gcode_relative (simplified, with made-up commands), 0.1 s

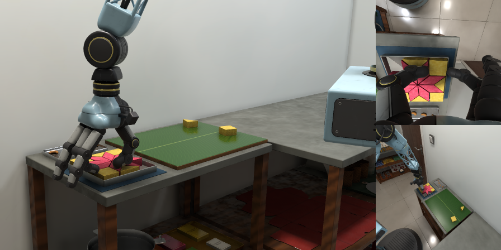R 670 70 814, 1 3 -100, 37 93 3, 40, tips 0 -33 158, 30 107 170, 0 30 160, -30 107 170. Camera 99 906 1174, 39 -89 -24, -91 -41 2

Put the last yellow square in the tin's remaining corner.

G91 G1 X0.0 Y0.0 Z0.0 A0.0 B0.0 C0.0 S40.9
M100 (index) 0.0 1.8 -1.5
M100 (ring) 0.0 3.4 -2.8
